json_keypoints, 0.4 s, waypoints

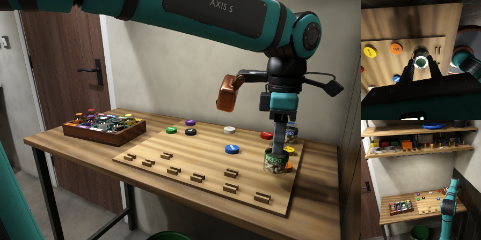R 449 -267 114, 0 0 -100, -100 -10 0, 34. Camera -65 -295 331, 84 44 -31, 46 -89 -2
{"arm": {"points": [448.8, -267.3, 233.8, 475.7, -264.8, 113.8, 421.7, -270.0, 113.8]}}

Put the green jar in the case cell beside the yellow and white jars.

{"arm": {"points": [467.5, -188.3, 285.4, 477.4, -187.5, 165.4, 457.5, -189.4, 165.4]}}
